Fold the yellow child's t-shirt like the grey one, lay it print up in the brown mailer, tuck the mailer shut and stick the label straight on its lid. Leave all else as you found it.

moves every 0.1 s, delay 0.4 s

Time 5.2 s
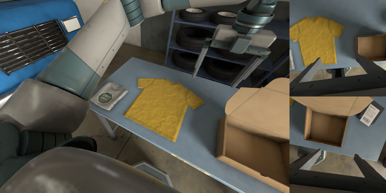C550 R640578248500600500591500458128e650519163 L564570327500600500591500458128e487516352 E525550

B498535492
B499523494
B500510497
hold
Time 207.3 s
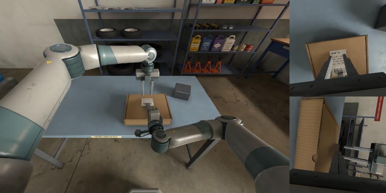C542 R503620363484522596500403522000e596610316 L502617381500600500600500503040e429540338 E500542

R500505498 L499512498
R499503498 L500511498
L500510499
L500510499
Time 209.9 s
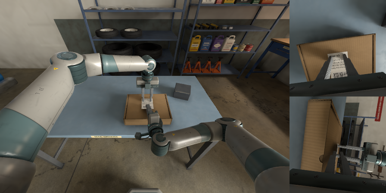C542 R503624362483522596500403522014e596612314 L502629381500600500600500503040e430546339 E500542

R501497488
R502496487
R502497488
R501497490
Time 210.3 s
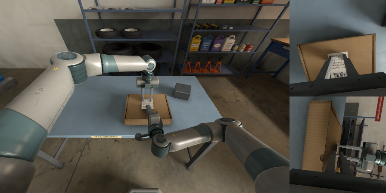C542 R503623360483522596500403523014e596612314 L502629381500600500600500503040e430546339 E500542

R501498493
hold
R500499498
hold
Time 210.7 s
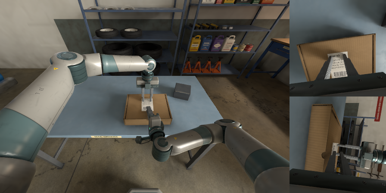C542 R504622356483522596500403522014e596614313 L502629381500600500600500503040e430546339 E500542

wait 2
R509497500500500500503
R518495501500500500504e521489497
R528493503e532484495
R532492504500500500503e537481493
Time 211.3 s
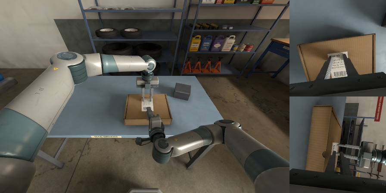C542 R504622355483522596500403522014e596614313 L502629381500600500600500503040e430546339 E500542

R535492506
R537490509500502499503
R539490513501504499500 L499498499
R541490517501506499503e531481489 L499495499
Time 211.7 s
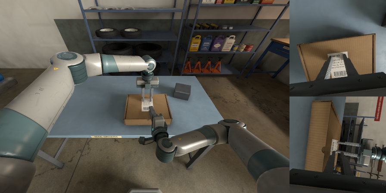C542 R510621356483522596500403523021e604610312 L502629381500600500600500503040e430546339 E500542

R541490521501508499500e530480491 L499492496
R542489523501508499503e526479491 L500490491
R542489524501509499500e525480491 L500491483
R542489523501509499503e524481490 L500494477
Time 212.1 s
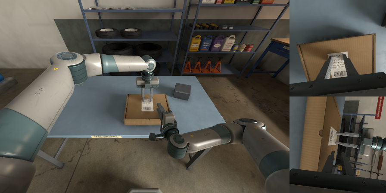C542 R521618359485522596499403523024e614606309 L502629381500600500600500503040e430546339 E500542

R542490522501508499500e523481489 L499498477
R542490521501508499503e523482488 L499501481
R541491519501508499500e522485487 L499505488500500500500
R539491517501507499500e519484488 L500506493
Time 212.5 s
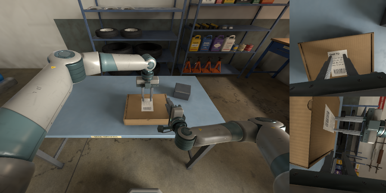C542 R535615366494521597501402522030e623599305 L502626378500600500600500503040e428544338 E500542

R537491516501507499500 L499507496
R535491514501506500504 L499506498
R532492512501506500500 L499505499
R528493510501505500500 L499503499
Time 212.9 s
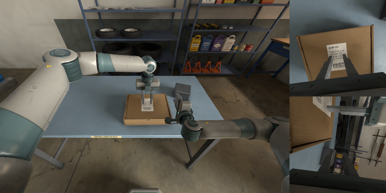C542 R549612374503521598502402521036e631593301 L502627372500600500600500503040e426544338 E500542

R518495507 L499502499
R509497503500502499500
hold
R500499500
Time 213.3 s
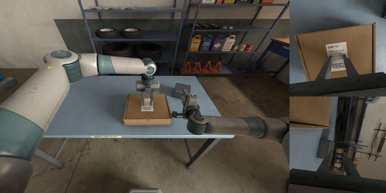C542 R563609380511519597503402519040e638588296 L502629372500600500600500503040e426545338 E500542

hold
hold
hold
hold
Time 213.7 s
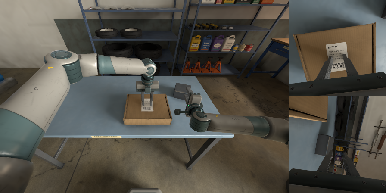C542 R566609381514519597503402519040e639587295 L502629372500600500600500503040e426545338 E500542

R498499499
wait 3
L499499499
L499496498
L499492495
L499489491
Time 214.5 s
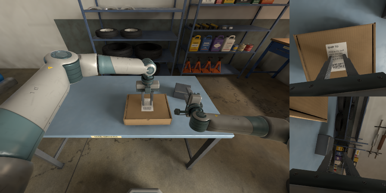C542 R566609381514519597503402519040e639587296 L502629372500600500600500503040e426545338 E500542

L499490483
L499494477
L500498477
L500502481e497497499
L500505487
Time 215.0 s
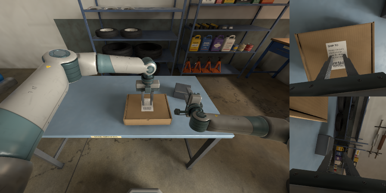C542 R566609381514519597503402519040e638587295 L502627369500600500600500503040e424543338 E500542

L499507492
L499507496
L499506498
L499504499
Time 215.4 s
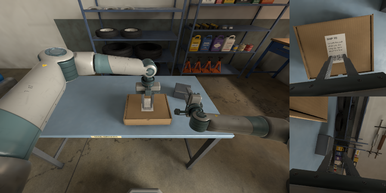C542 R566609381514519597503402519040e639587296 L503627363500600500600500503040e423542337 E500542

L499503499
hold
hold
hold
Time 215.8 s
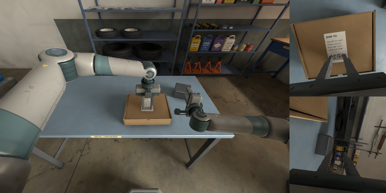C542 R566609381514519597503402519040e639587296 L502629362500600500600500503040e423543337 E500542

R501497500500500500503 L499492499
R503495499500500500509 L499481499500500500504
R506493499 L499472499
R507492498500500500507 L499469499500500499509
R509491498 L496469499500501498500
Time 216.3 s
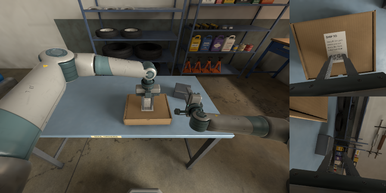C542 R566609381514519597503402519043e639587296 L502629362500600500600500503040e423543337 E500542

R509491499500500500507 L493469501500501497508
R510490499e508488494 L488468504500501496500
R511489499500500500507 L483468506500500496508
R511489499 L478468508500500496500
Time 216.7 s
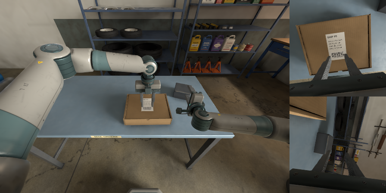C542 R568607381514519597503402519056e640586294 L502621362501600500600499503051e422539337 E500542

R511489499500500500507 L473469509500501496508
R512489499 L467470511500501496500e469488489
R512488499501500500507 L462471514500501496508
R512488499 L457474516500500496500
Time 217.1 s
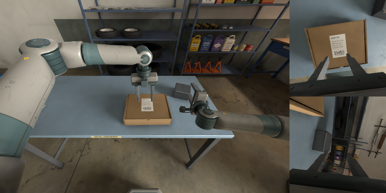C542 R572604381514519597503402519070e643582292 L499611364505600500600495502067e417535335 E500542

R511489499500500500507 L453477517500500496507
R511490499 L450481518500500497500
R511490499500500500505 L449484518500501497506
R510490499 L448487519500501497500
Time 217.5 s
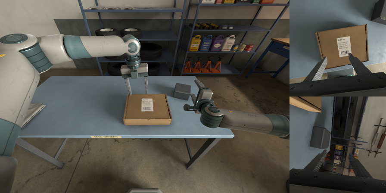C542 R576601381514519597503402519084e646579289 L488601368510600500600490501083e406531331 E500542

R509491499500500500504 L449490518500501497504e471504486
R508492499 L451493518500500497500e475504487
R506493499 L456495516500500498500
L469497511
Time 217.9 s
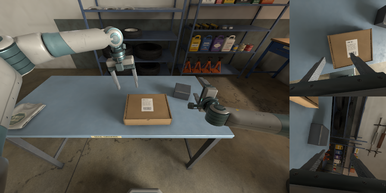C542 R580598381514519597503402519096e649576285 L472595374514599500599486500096e394531326 E500542

R502497499 L484498505
L494499501
hold
hold
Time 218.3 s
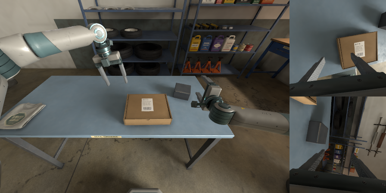C542 R583595381514519597503402519100e652574282 L456593380517599500599483500100e384532322 E500542

hold
hold
hold
hold
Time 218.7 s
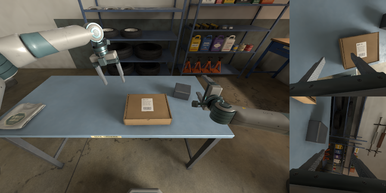C542 R584595381514519597503402519100e652574282 L453592381517599500599483500100e382533321 E500542

hold
hold
hold
hold
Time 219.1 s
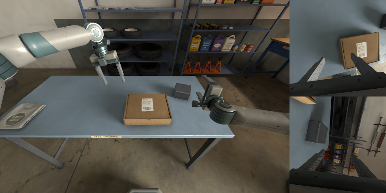C542 R584595381514519597503402519100e652574282 L453592381517599500599483500100e383533321 E500542

hold
hold
hold
hold
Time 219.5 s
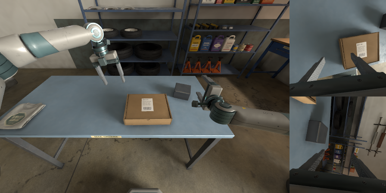C542 R584595381514519597503402519100e652574282 L453592381517599500599483500100e383533321 E500542

done
